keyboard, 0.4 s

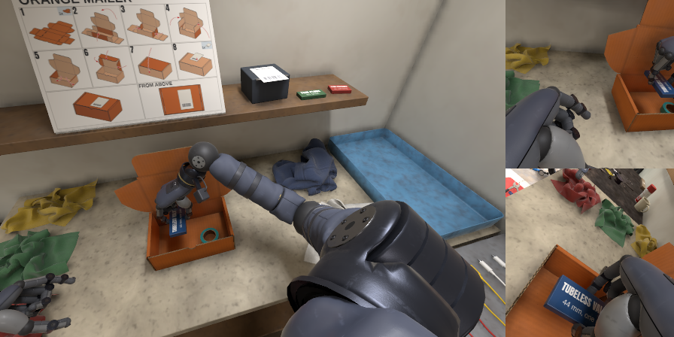R -217 530 374, -1 100 0, -96 -1 -27, 25, tips 15 19 124, 15 74 126, 6 45 63, -10 43 56, -22 42 51. L -380 496 151, 62 72 31, 44 0 -90, 47, tips 15 -4 125, 16 -88 126, 6 -44 74, -10 -41 66, -22 -39 60. Base. Head -48 42. Camera 1468, 0 67 74, 100 0 0

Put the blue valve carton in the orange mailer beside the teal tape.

R> a8 f72 s2 q1 x15 thumb 1 1 0
